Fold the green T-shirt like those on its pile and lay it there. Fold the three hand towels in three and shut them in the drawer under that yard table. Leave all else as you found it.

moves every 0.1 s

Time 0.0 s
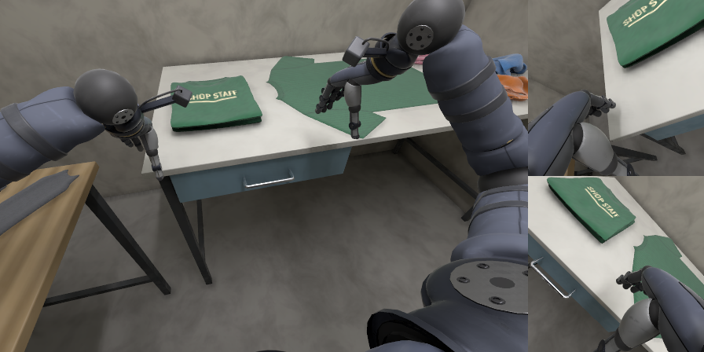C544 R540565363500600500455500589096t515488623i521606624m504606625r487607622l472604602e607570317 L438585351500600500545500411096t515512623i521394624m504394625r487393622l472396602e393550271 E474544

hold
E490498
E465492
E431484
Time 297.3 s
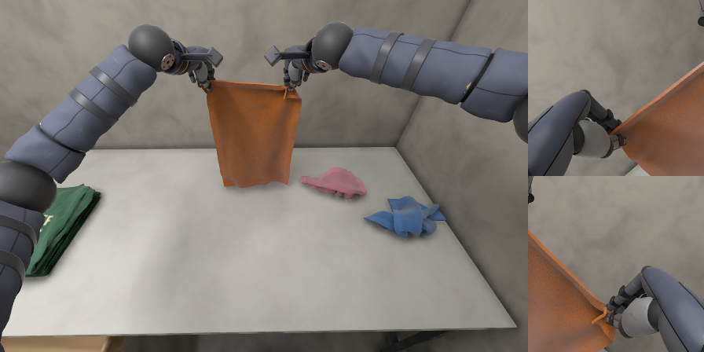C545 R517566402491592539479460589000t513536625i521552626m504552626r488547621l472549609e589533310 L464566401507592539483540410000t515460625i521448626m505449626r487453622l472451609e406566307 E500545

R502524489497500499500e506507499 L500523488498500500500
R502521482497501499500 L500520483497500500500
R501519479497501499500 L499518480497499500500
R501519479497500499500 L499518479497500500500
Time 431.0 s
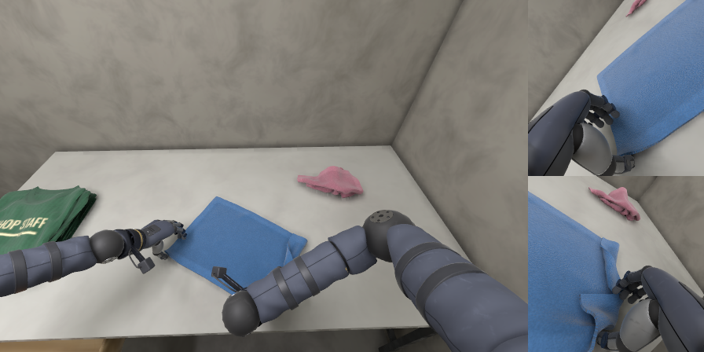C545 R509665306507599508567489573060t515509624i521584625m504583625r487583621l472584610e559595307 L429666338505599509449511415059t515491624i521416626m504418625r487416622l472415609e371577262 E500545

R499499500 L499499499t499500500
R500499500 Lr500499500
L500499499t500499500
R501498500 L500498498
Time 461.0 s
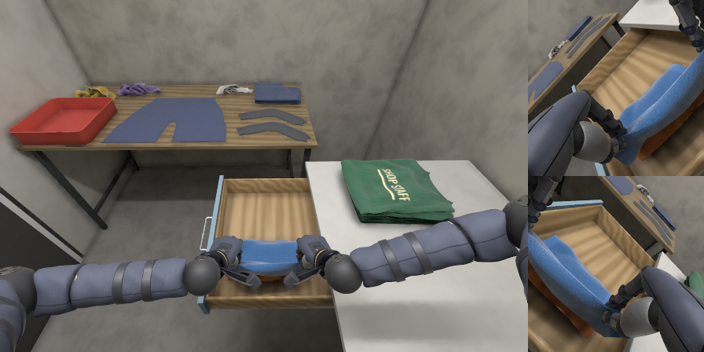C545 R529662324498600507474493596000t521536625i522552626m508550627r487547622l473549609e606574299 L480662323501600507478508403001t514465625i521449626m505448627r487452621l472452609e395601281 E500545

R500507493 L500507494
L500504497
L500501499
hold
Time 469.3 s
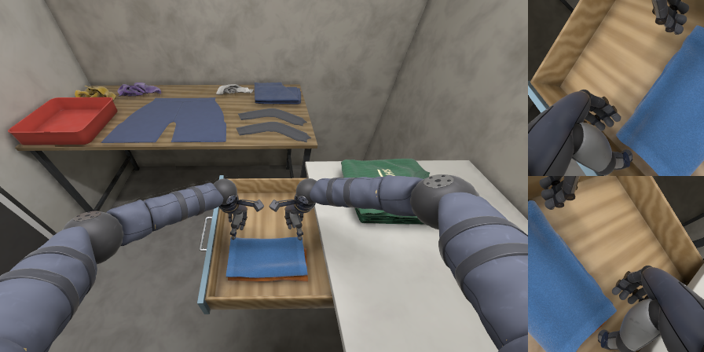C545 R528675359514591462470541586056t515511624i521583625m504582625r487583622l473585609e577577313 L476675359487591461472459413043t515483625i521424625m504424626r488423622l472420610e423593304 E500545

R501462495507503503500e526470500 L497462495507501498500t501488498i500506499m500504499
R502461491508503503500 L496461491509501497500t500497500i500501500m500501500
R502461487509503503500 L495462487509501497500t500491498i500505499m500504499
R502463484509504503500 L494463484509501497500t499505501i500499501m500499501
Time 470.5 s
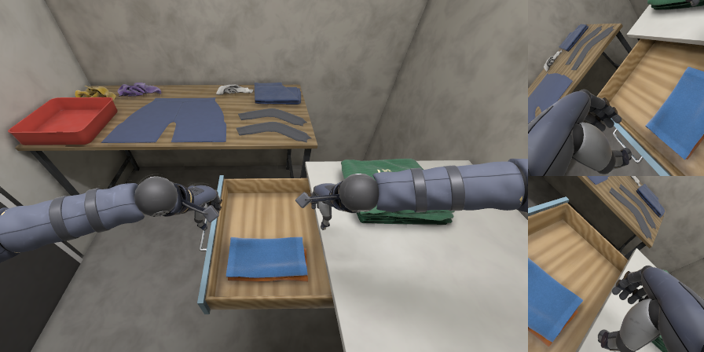C545 R541630344502600496488504599056t515511624i521583625m504582625r487583622l473585609e613551297 L462629340500600499463499407040t515481625i521426626m504425625r488424622l472423610e382575284 E500545

R530478488504505501500 L477476482506502498500
R532480489504505501500e527492468 L476478482505502497500
R533482489505505500500e526494466 L475480483505502498500
R531485490504504500500e523498466 L477483484505501498500
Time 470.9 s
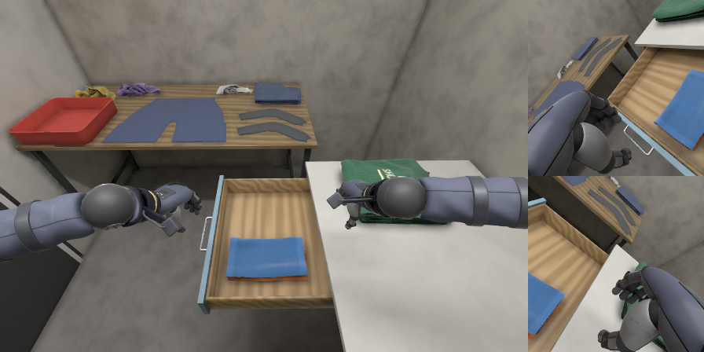C545 R555622339500600503495497600056t515511624i521583625m504582625r487583622l473585609e625548283 L452620332503600508460509409040t515481625i521426626m504425625r488424622l472423610e371568268 E500545

R528488492503503500500e521500467 L479486486504501498500
R523491494502503500500e513501475 L483490489503501499500
R516494496502502500500 L488493492502501499500
R508498498501501500500 L494497497
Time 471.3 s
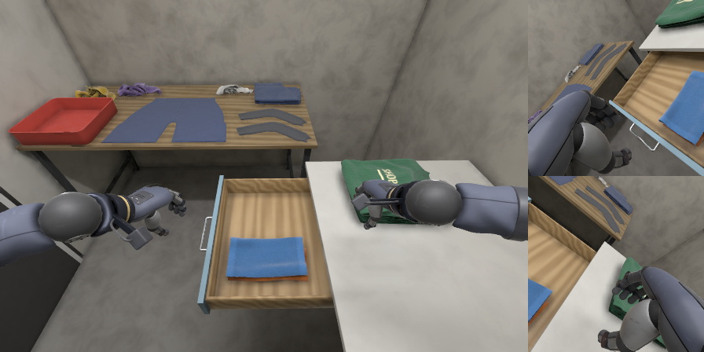C545 R564618337500600507499493600056t515511624i521583625m504582625r487583622l473585609e632549271 L445615328505599513459514410040t515481625i521426626m504425625r488424622l472423610e365562256 E500545

hold
L500501501500500500500
hold
hold
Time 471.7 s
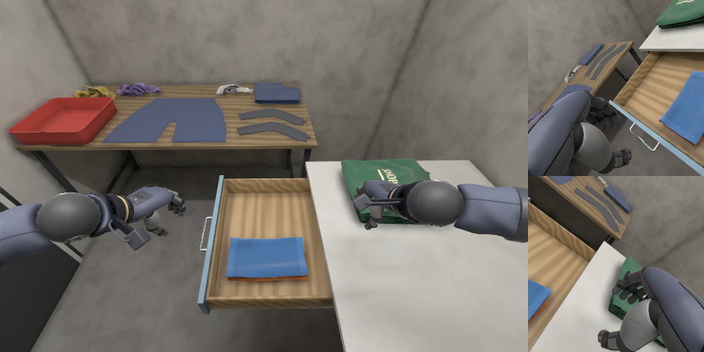C545 R564618337500600507499493600056t515511624i521583625m504582625r487583622l473585609e632549270 L445616328505599513459514410040t515481625i521426626m504425625r488424622l472423610e365562255 E500545

hold
B500500497
B499500491
B499500483
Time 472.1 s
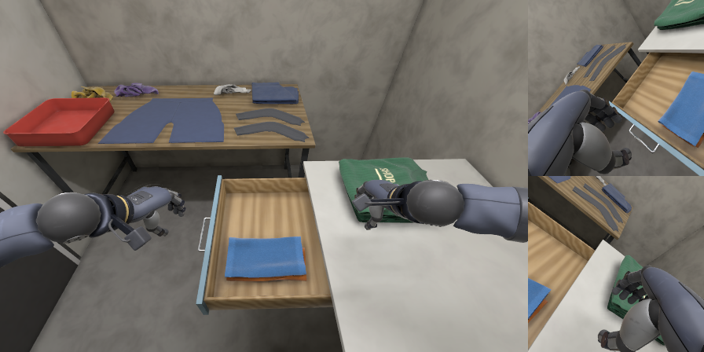C545 R564618337500600507499493600056t515511624i521583625m504582625r487583622l473585609e632549271 L445616328505599513459514410040t515481625i521426626m504425625r488424622l472423610e365562254 E500545

B498500477
R502500499 L501499500 B497500471
B497500465
B497500459
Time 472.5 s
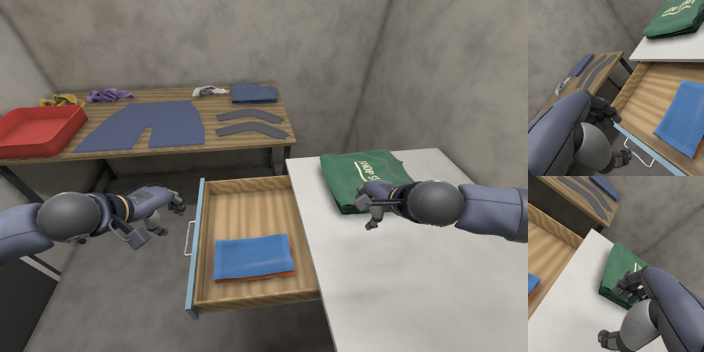C545 R564618337500600507499493600056t515511624i521583625m504582625r487583622l473585609e632549273 L445615328505599513459514410040t515481625i521426626m504425625r488424622l472423610e365562253 E500545

L501500500 B496500454
B496500448
B495500443
B495500439
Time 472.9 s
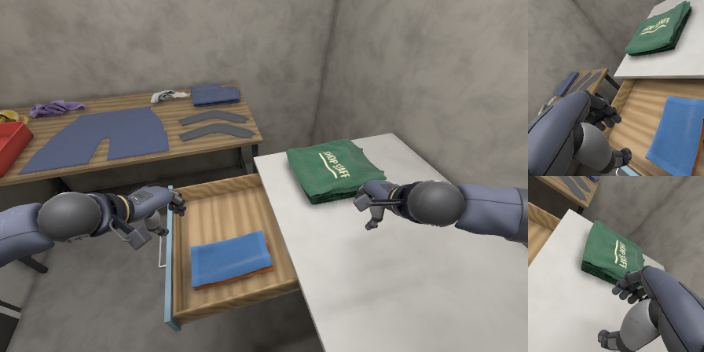C545 R564618337500600507499493600056t515511624i521583625m504582625r487583622l473585609e631549273 L445616328505599513459514410040t515481625i521426626m504425625r488424622l472423610e365562253 E500545

B494500435
L500500500 B494500431
R501500500 B494500427
B494500424
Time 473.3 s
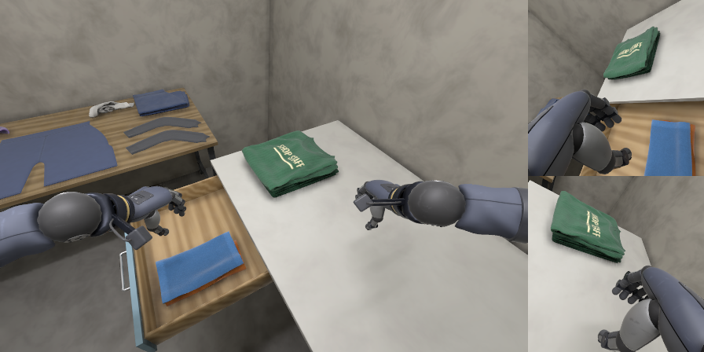C545 R564618337500600507499493600056t515511624i521583625m504582625r487583622l473585609e631549274 L446616328505599513459514410040t515481625i521426626m504425625r488424622l472423610e364562252 E500545

B493501421
R500499499 B493501419
B493501418
B493501418
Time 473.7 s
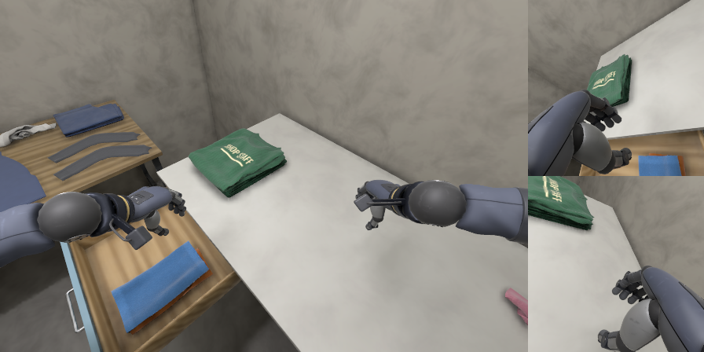C545 R564618337500600507499493600056t515511624i521583625m504582625r487583622l473585609e631549274 L445616328505599513459514410040t515481625i521426626m504425625r488424622l472423610e364562252 E500545

R500500500 L500500500 B493501417
B493501417
B493501418
B493501419
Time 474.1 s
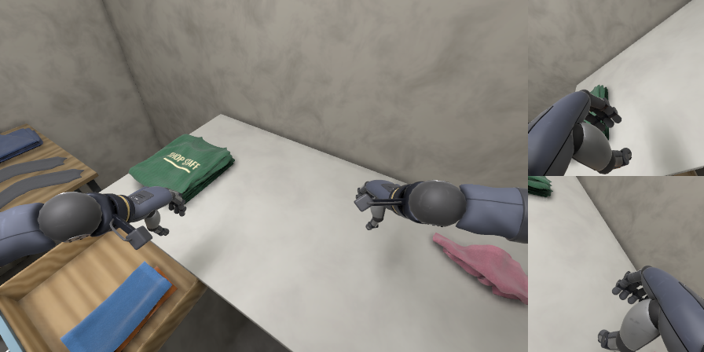C545 R564618337500600507499493600056t515511624i521583625m504582625r487583622l473585609e631549274 L446616328505599513459514410040t515481625i521426626m504425625r488424622l472423610e364562252 E500545

B494501420
B494501423
B494501426
B494501429
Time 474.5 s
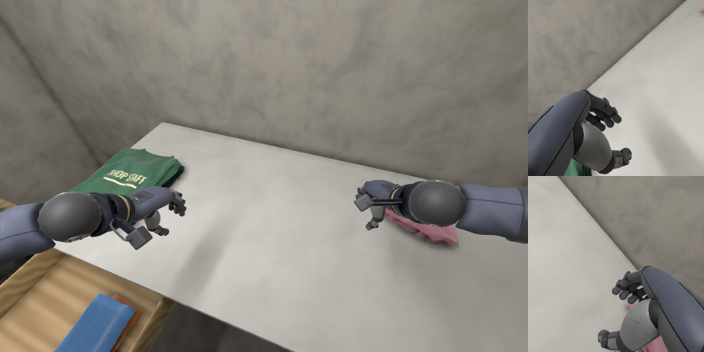C545 R564618337500600507499493600056t515511624i521583625m504582625r487583622l473585609e631549274 L446616328505599513459514410040t515481625i521426626m504425625r488424622l472423610e364562252 E500545

B494501432
B494501436
R499500500 B495501440
B496501445
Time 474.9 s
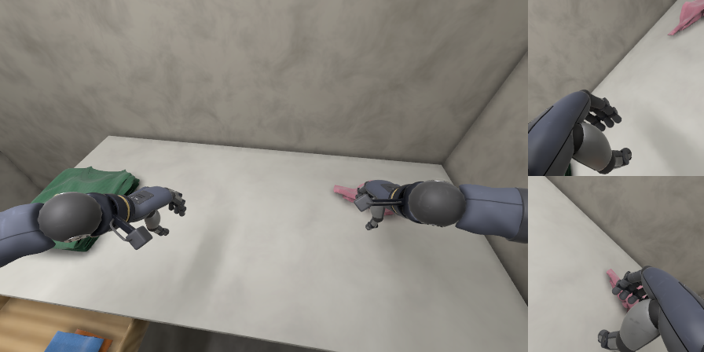C545 R564618337500600507499493600056t515511624i521583625m504582625r487583622l473585609e631549273 L445615328505599513459514410040t515481625i521426626m504425625r488424622l472423610e364562253 E500545

L499500500 B496501450
B496501456
B497500461
B498500467
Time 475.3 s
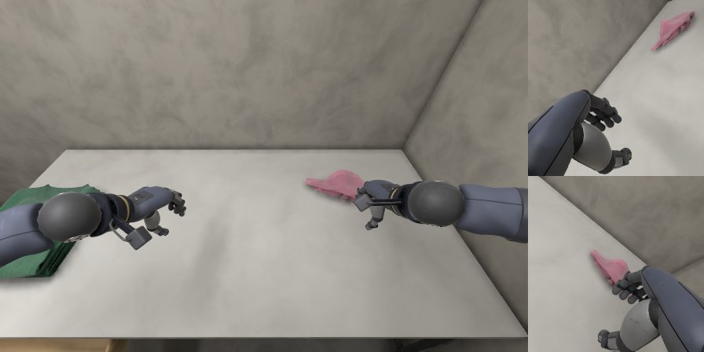C545 R564618337500600507499493600056t515511624i521583625m504582625r487583622l473585609e632549272 L445615328505599513459514410040t515481625i521426626m504425625r488424622l472423610e365562254 E500545

B498500473
R499500501 B498500479
L499500500 B499500485
R499500500 L498500499 B500500492
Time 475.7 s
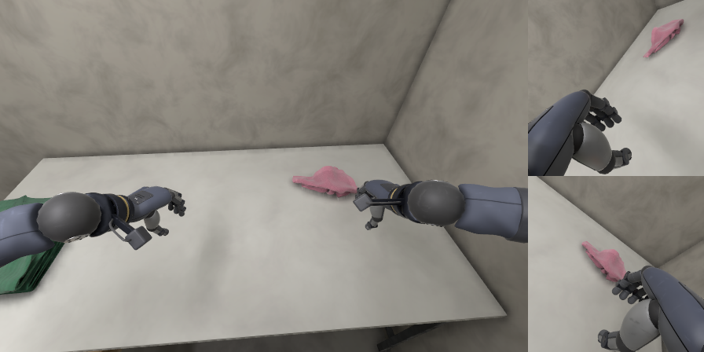C545 R564618337500600507499493600056t515511624i521583625m504582625r487583622l473585609e632549271 L445615328505599513459514410040t515481625i521426626m504425625r488424622l472423610e365562255 E500545

hold
hold
hold
hold
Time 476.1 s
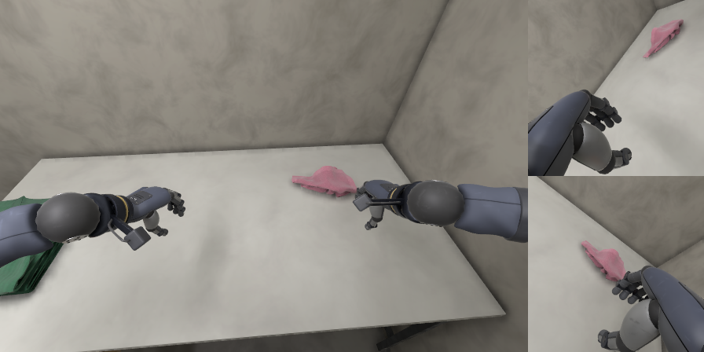C545 R564618337500600507499493600056t515511624i521583625m504582625r487583622l473585609e632549270 L445616328505599513459514410040t515481625i521426626m504425625r488424622l472423610e365562255 E500545

R502502506
R503505513501500500500
R504509520
R505511525501500500500
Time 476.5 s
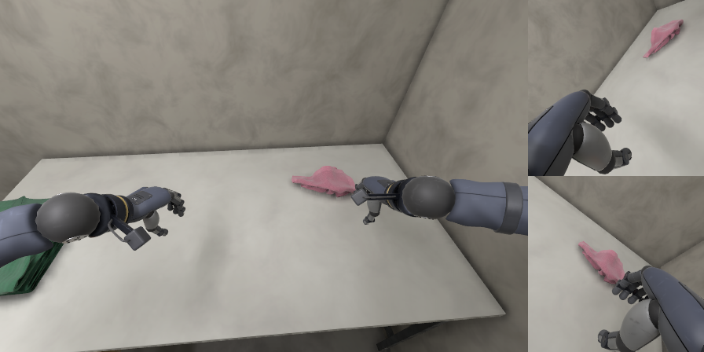C545 R565621344500600507499493600056t515511624i521583625m504582625r487583622l473585609e631549273 L445615328505599513459514410040t515481625i521426626m504425625r488424622l472423610e365562255 E500545

R506512530502500500500
R507514533502501500500
R507514534502501500500e490501518
R507514534503500500500e489501518
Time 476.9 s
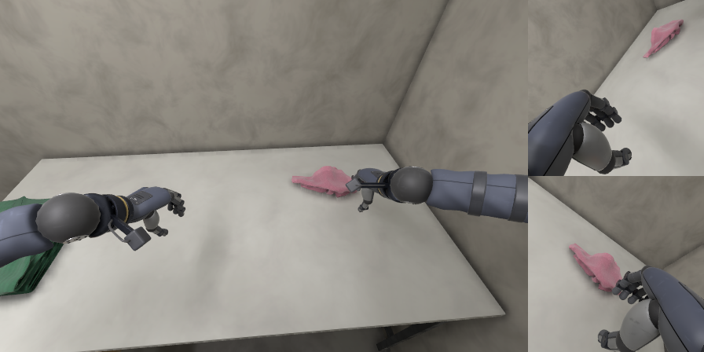C545 R568627358500599510500490599056t515511624i521583625m504582625r487583622l473585609e627551280 L445616328505599513459514410040t515481625i521426626m504425625r488424622l472423610e365562255 E500545

R507514534503500500500
R508515534502500500500
R508514534502501500500
R507513534503501500500
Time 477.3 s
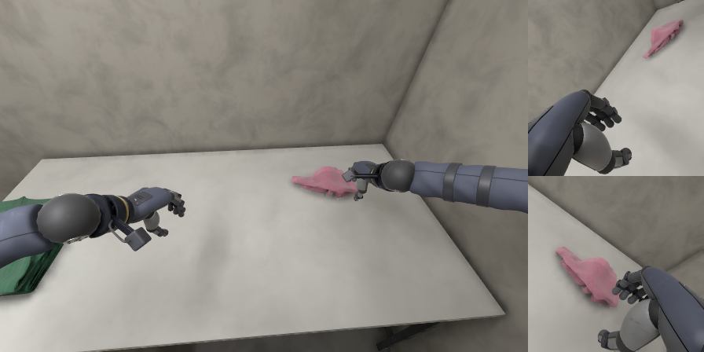C545 R571634374500599513500487599056t515511624i521583625m504582625r487583622l473585609e621554288 L445616328505599513459514410040t515481625i521426626m504425625r488424622l472423610e365562255 E500545

R507513534
R507514533502500500500e483506518
R506513531502500500500e482506518
R506511528502500500500e484509515
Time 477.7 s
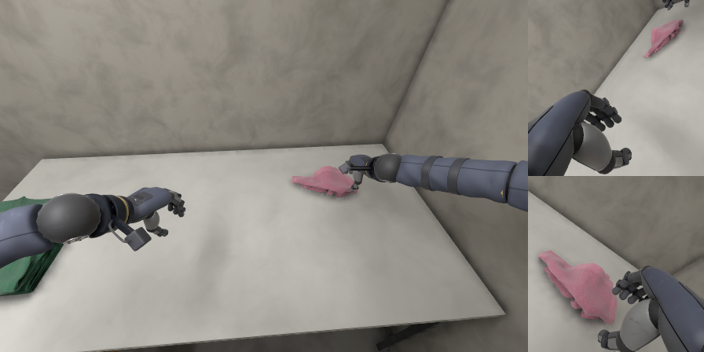C545 R574640388500599516500484599056t515511624i521583625m504582625r487583622l473585609e614557296 L445616328505599513459514410040t515481625i521426626m504425625r488424622l472423610e365562255 E500545

R505509521502501500500e488508510
R504506514
R502502507
hold
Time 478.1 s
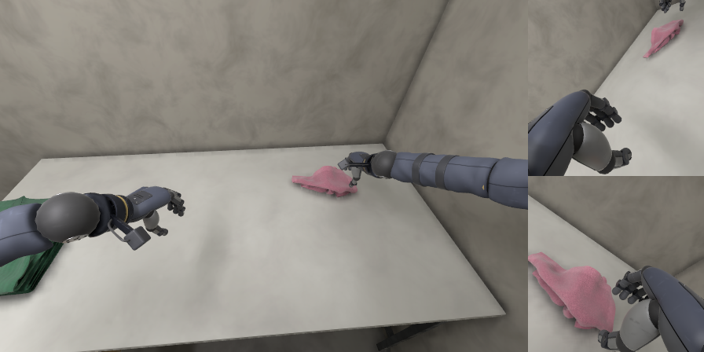C545 R575642394500599517501483599056t515511624i521583625m504582625r487583622l473585609e609559300 L445615328505599513459514410040t515481625i521426626m504425625r488424622l472423610e365562255 E500545

hold
R500500500
hold
R499499501t500503500i500499500m500499500r500497500l500497500 L501499500500499499500t500496499i500503499r500503500l500502500
R496498502t500510500i500495500m500497500 L502498501500498497500t501492499i500505499m500502500
R492495504t500504500i500498500m500499500 L503497502500496494500t500497500i500502500m499500500
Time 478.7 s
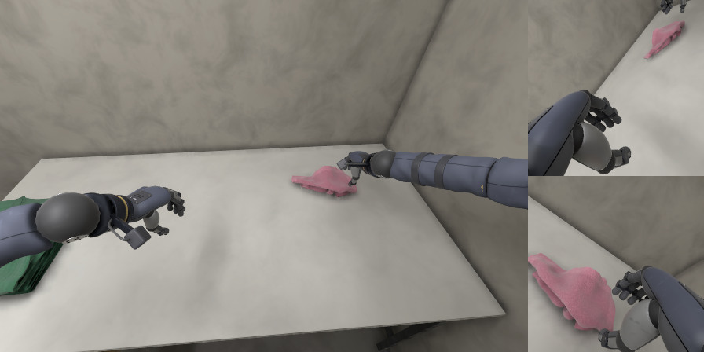C545 R574641394500599517501483599052t515514624i521581625m504581625r487580622l473582609e609559300 L446615328507599513461515409035t515477624i521429625m504426625r488427622l472424610e365562255 E500545

R489493506499501500500t500510499i500495499m500497499 L503497502500494491500t500495499i500502500m500502500
R487492508t500497500i501500500m500499500 L504496503499493489500t500503500i500498500m500501500
R485492509499501500500i500501500 L505495503499492487500t500503500
R484491509498502500500 L506494504500491486500
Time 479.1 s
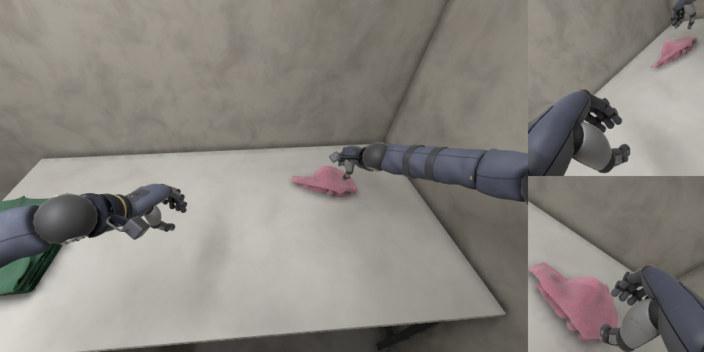C545 R569638397500599516502484599047t515517624i521579625m504580625r487580622l473582609e605558304 L448613329522597514474519405033t515477624i521429625m504427625r488427622l472425610e365562253 E500545

R483490509 L507494503500491487500
R484490510499501500500e484494511 L507495503499491487500
R484491510499501500500e484493510 L507495503499491486500e500501499
R484491509498502500500 L506495503499491486500
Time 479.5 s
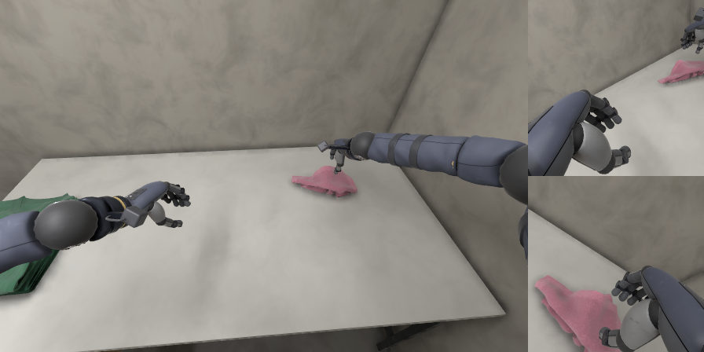C545 R562634402500599513504487599050t515515624i521580625m504580625r487580622l473582609e598555308 L452611331539590517492522403035t515478624i521428625m504427625r488427622l472425610e365563253 E500545

R484491509 L506495503500491487500
R484490510499501500500 L507495503500491487500
R485491509499501500500 L507495503499491487500
R484491509499502500500 L507495503499491486500
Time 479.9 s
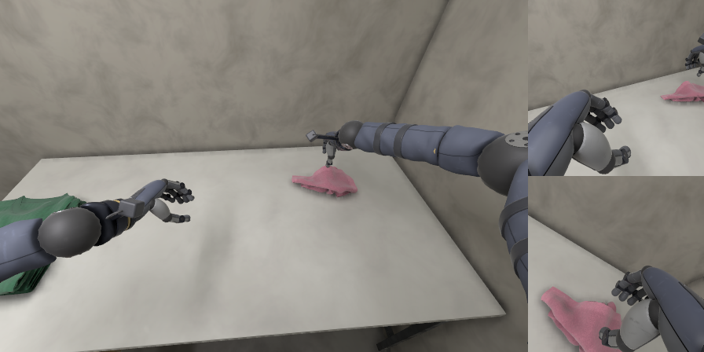C545 R555630405500599511506489599050t515515624i521580625m504580625r487580622l473582609e591554311 L455608333554581523510521403035t515478624i521428625m504427625r488427622l472425610e365565253 E500545

R484491509499502500500 L507495503500490486500
R484490509498501500500 L507496503500490487500
R484491509498501500500 L507495503499491487500
R484491510499501500500 L507495502499491486500
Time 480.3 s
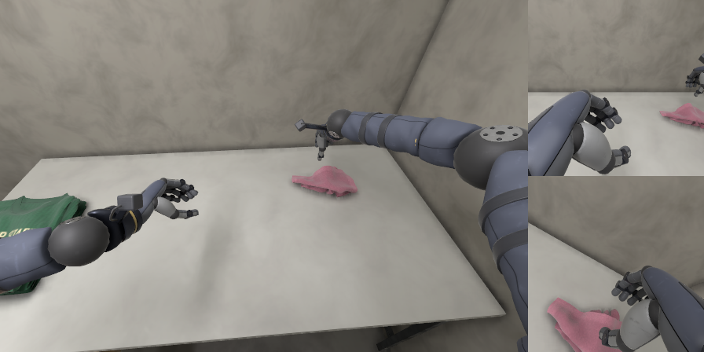C545 R547626409500600508509492599050t515515624i521580625m504580625r487580622l473582609e583554314 L459605334565569531528517405035t515478624i521428625m504427625r488427622l472425610e366568254 E500545

R485491510499501500500 L508496502500491486500
R484491509499502500500 L508496503500491487500
R484491509499502500500 L507496503499491487500
R485491509499501500500 L507496503499492487500
